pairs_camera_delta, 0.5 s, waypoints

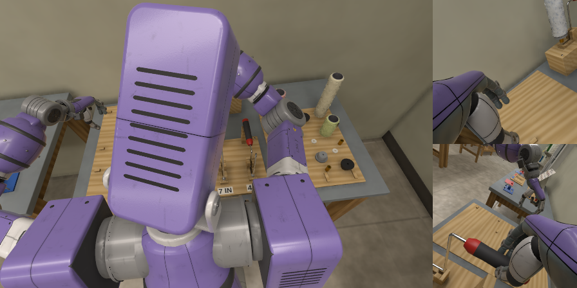R -115 -118 766, 5 63 78, -99 12 -3, 19, tips 14 29 124, 23 63 126, 5 64 125, -10 42 56. L -428 -92 831, 12 47 88, -4 88 -47, 51, tips 15 -14 124, 24 -80 125, 6 -79 125, -10 -40 66. Base. Camera 861, -6 -54 -84

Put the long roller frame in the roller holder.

R: position x=+1 y=+23 z=+30 rotation rx=-1.0 ry=-0.6 rz=+0.1 grip=-14 thumb thumb_x=+4 thumb_y=+29 thumb_z=-11 index index_x=-2 index_y=-17 index_z=-6 middle middle_x=+0 middle_y=-13 middle_z=-6 ring ring_x=+0 ring_y=+0 ring_z=+0 | L: position x=-2 y=+0 z=-2 rotation rx=-4.8 ry=+1.8 rz=+1.0 thumb thumb_x=+0 thumb_y=+0 thumb_z=+0 ring ring_x=+0 ring_y=+0 ring_z=+0
